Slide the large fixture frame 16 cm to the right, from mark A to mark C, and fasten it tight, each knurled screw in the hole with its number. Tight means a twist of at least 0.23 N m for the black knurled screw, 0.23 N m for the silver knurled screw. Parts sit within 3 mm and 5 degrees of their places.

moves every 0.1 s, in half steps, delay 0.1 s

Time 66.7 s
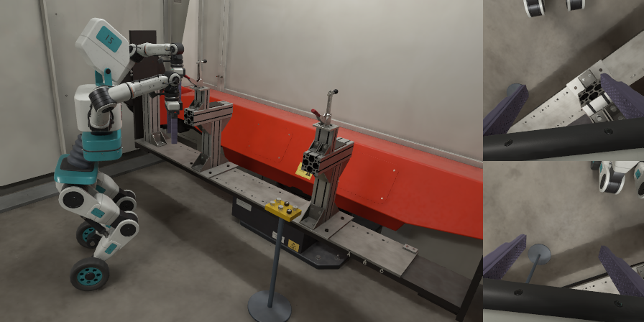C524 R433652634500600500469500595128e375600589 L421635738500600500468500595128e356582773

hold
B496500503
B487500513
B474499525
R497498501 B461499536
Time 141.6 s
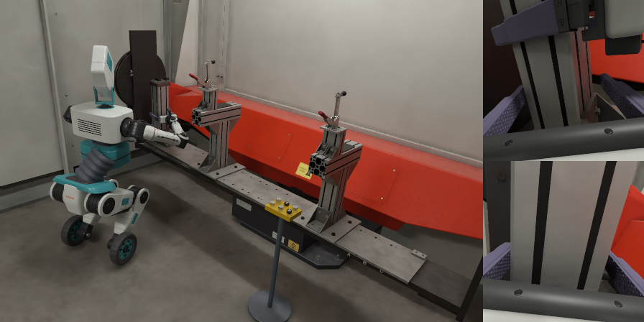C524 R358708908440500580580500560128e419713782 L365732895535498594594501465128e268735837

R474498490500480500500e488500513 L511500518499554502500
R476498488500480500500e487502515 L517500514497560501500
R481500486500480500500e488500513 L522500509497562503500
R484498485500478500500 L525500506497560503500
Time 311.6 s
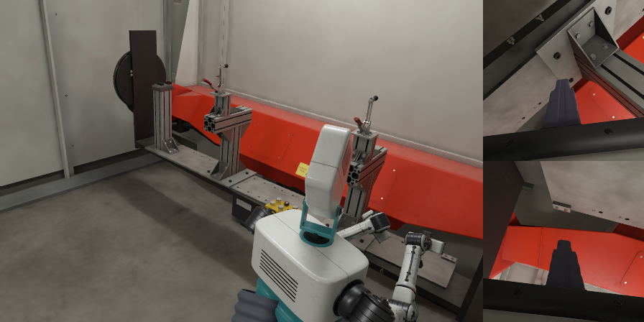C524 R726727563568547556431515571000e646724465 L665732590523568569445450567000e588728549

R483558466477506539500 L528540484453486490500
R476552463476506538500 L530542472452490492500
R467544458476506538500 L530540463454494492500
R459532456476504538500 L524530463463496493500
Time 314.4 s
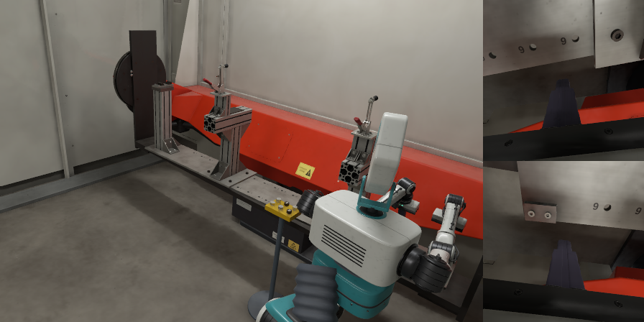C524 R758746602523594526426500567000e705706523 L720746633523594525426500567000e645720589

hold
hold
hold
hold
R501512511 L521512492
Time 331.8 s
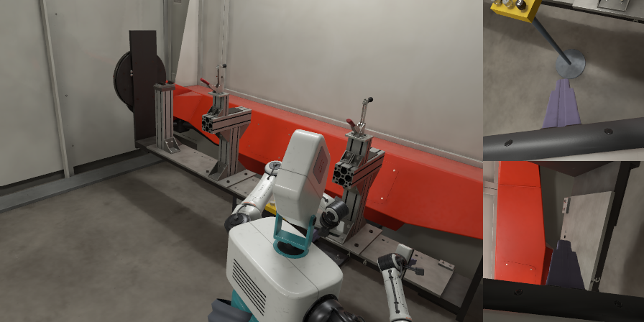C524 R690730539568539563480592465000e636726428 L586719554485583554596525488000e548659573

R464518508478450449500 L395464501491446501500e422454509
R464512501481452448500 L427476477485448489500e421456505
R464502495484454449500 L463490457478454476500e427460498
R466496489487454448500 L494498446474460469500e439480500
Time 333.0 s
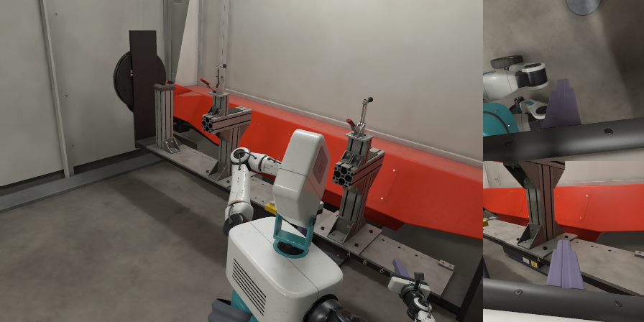C524 R667722528509508599599509490000e647710389 L574712533500600501585500552000e513649577

R477476447488464429500 L500500500
R480482442488466431500
R486490437485468433500
R491494434481468431500
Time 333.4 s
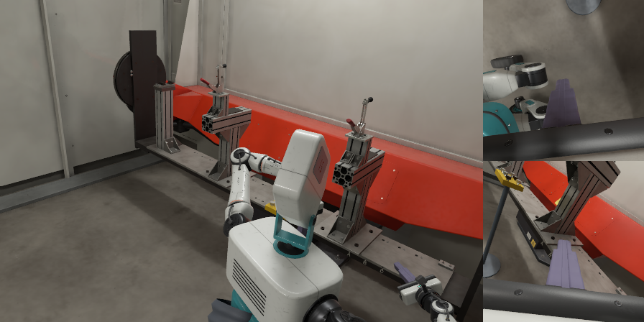C524 R663717515489517598589457517000e648700379 L574712533500600501585500552000e513649577

R495498434479468433500
R500500431478470437500
R504502428477472440500
R502502425476472442500
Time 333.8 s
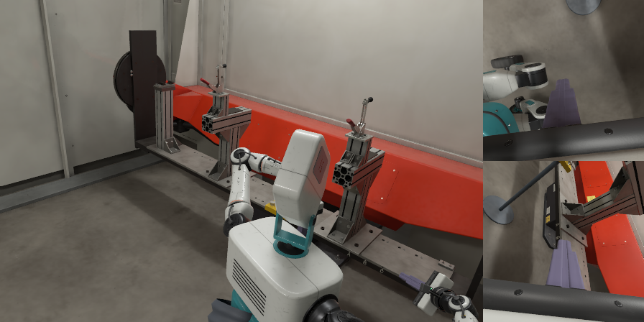C524 R662717500482540590550425544000e646690371 L574712533500600501585500552000e513649577

R502500425475470444500e488460471
R500498425472470447500
R496498424472470449500
R489498421471466453500
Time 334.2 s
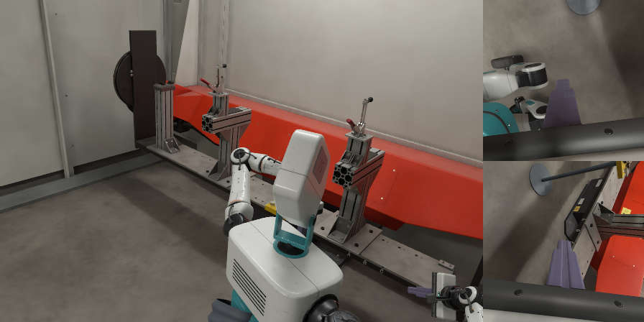C524 R662717482485564575504424565000e643681364 L574712533500600501585500552000e514649577

R483498419468464454500
R475498417467462458500
R467500417468460463500
R459504416466456467500
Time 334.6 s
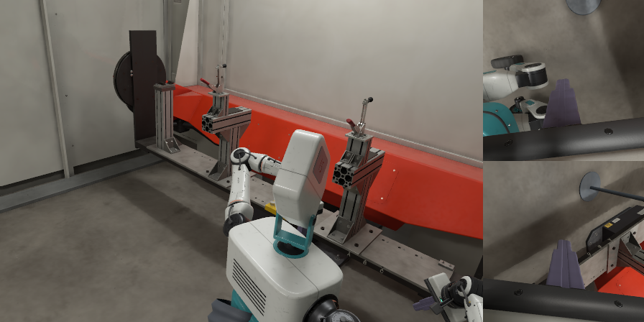C524 R658717464493583555461447576000e639677358 L574712533500600501585500552000e514649577

R451506414465454472500
R444508409463452476500
R439510408462448480500
R435512406460448486500e488490486
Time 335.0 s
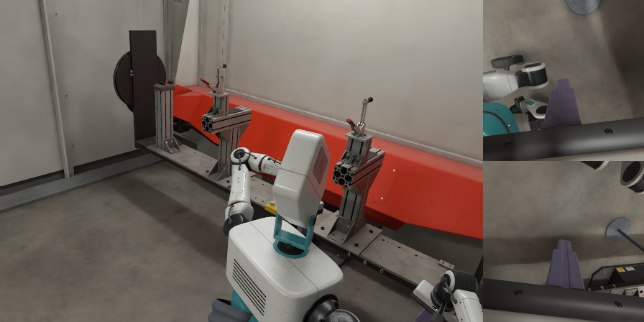C524 R648719443498596529427479565000e635676354 L574712533500600501585500552000e514649577

R437514407463450491500
R448510423470458495500
R462508446477470499500
R477504472487484500500
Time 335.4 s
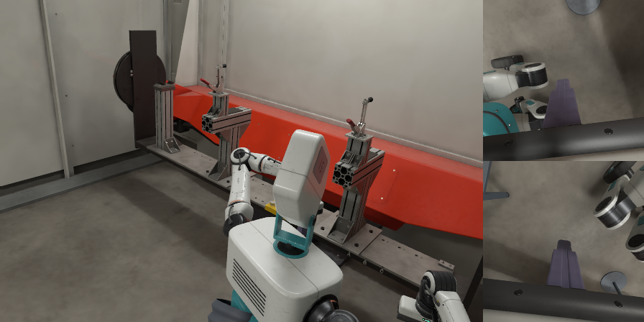C524 R636721425501600505408499539000e631675350 L574712533500600501585500552000e513649577

hold
R498500499
hold
hold
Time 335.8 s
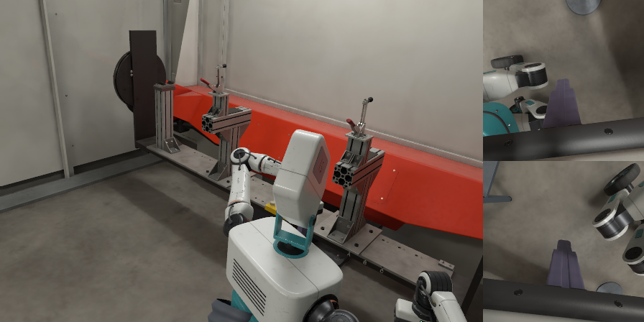C524 R634722422500600501406500535000e631675350 L574712533500600501585500552000e513649577

hold
R499500502 L502500501
R501500503
R501500503
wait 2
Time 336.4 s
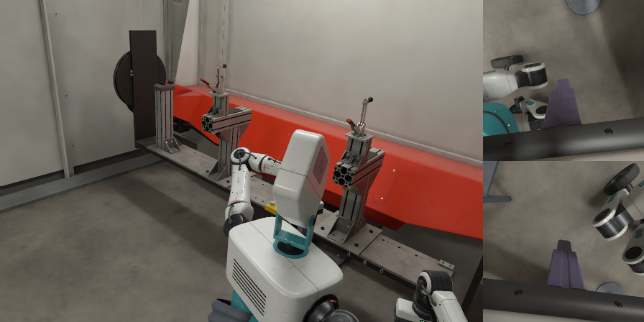C524 R634722423500600501406500535000e632675350 L574712534500600501585500552000e514649577

hold
B501500503
B501500508
B500500515
B499500521
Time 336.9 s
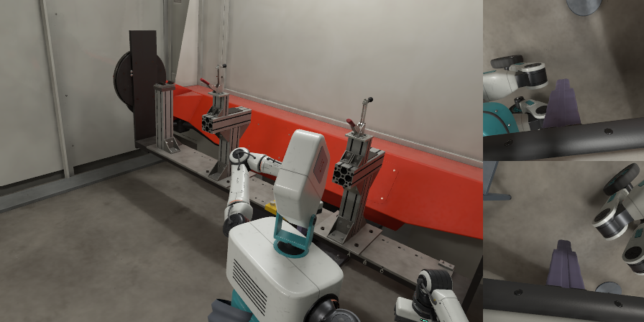C524 R635722425500600501406500534000e633675351 L573712534500600501584500554000e512649577

B500500526
B500500531
R499500502 B500500537
B500500543
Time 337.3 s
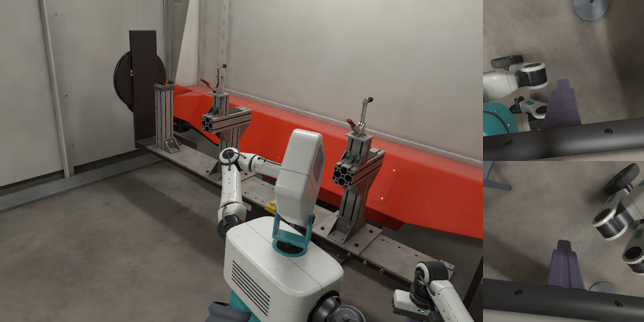C524 R637722433500600501403500525000e640675359 L565712537500600501579500561000e502649575

B500500548
L497500501 B500500552
B500500556
B500500561
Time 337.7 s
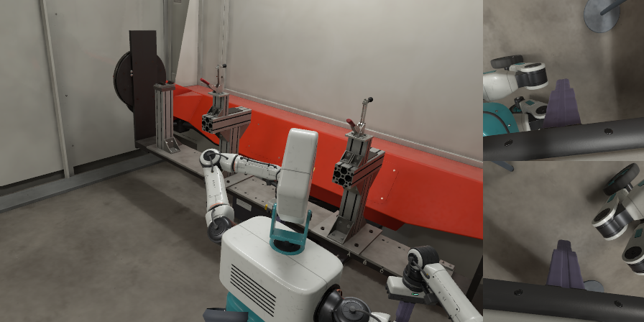C524 R638722450500600501401500510000e652675376 L551712541500600500569500572000e484649569

B500500565
B500500568
R501500503 B500500572
B500500575
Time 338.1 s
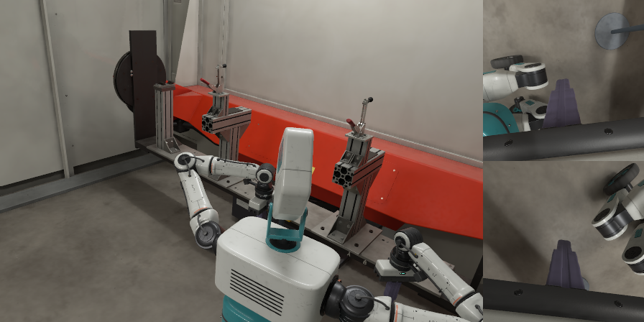C524 R635722471500600501401500489000e665675401 L532712542500600500553500585000e461649556

R500500500498498499500 B500500577
B500500578
R500500500500500500500 B500500580
B500500582
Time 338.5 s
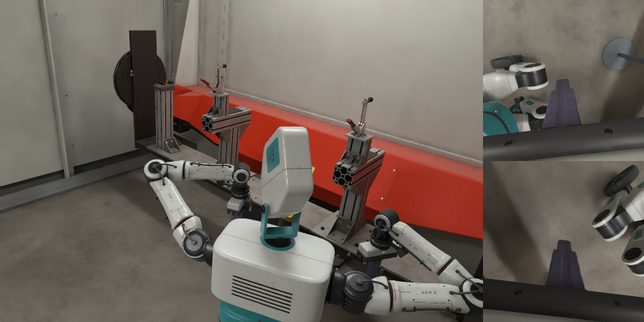C524 R627722495500600500406500465000e673675434 L509712539500600500531500595000e438649536

B500500583
B500500583
B500500583
B500500582
